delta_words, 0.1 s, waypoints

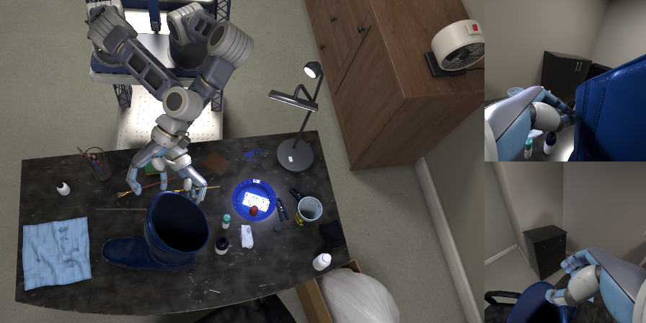R -133 991 370, 15 70 -70, -98 2 -20, 45, tips 12 11 104, 18 69 105, 4 68 105, -11 69 102. L -39 1227 406, -12 47 -87, -99 0 13, 0, tips 12 -35 104, 15 -46 106, 5 -36 58, -9 -35 52. Camera 2364, 8 91 41, 100 -9 0

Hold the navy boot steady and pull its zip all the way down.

R right 0 tipleft 1t499501500i500500500m500500500r500500500 L left 10 away 60 tipaway 0 open 17t500516500i498487500m500500504r500501503
